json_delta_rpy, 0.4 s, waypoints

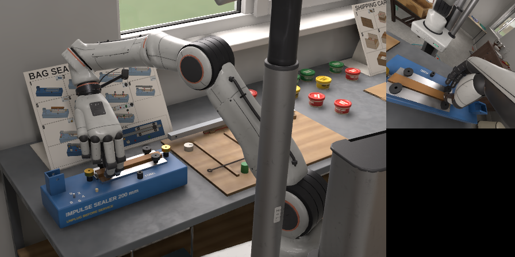R 511 274 103, 0 1 -100, -100 2 0, 24, tips 21 44 176, 34 89 178, 9 89 178, -14 57 91, -30 56 82. Base. Camera -729 631 887, 80 -39 -47, -43 -90 1

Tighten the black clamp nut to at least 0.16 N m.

{"arm": {"position": {"x": -1.0, "y": 1.5, "z": 0.4}, "rotation": {"roll": -0.3, "pitch": 0.0, "yaw": 44.5}, "thumb": {"thumb_x": 0.6, "thumb_y": -0.6, "thumb_z": 0.5}, "index": {"index_x": 0.0, "index_y": -0.5, "index_z": 0.0}, "middle": {"middle_x": 0.0, "middle_y": -0.3, "middle_z": -0.1}, "ring": {"ring_x": 0.0, "ring_y": 0.0, "ring_z": 2.4}, "little": {"little_x": 0.0, "little_y": 0.0, "little_z": 2.4}}, "base": {"forward": 0.1, "left": 0.1, "turn_left": 0.0}}
